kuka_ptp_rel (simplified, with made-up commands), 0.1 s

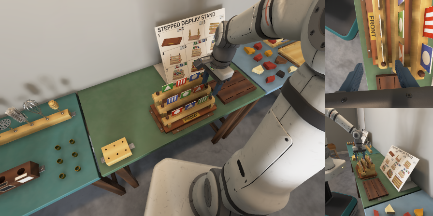R joints -7 6 124 0 51 59, 445 48 189, -1 1 -100, 79 61 0, 60. Torso joints 435. Camera -7 162 673, 54 10 -83, 18 -98 0

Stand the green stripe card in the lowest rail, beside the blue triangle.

END
